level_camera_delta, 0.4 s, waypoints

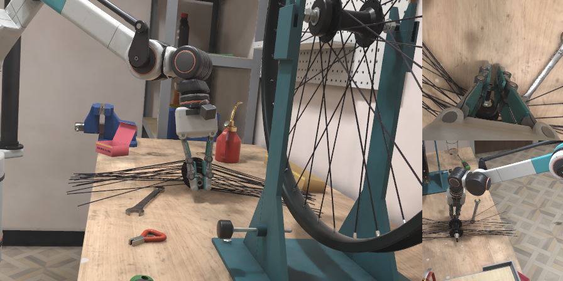R -1 234 934, 16 97 -17, -98 14 -12, 14. Camera 275, 1 15 99, 100 -10 0

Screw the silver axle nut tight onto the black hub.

R506500502492501560486
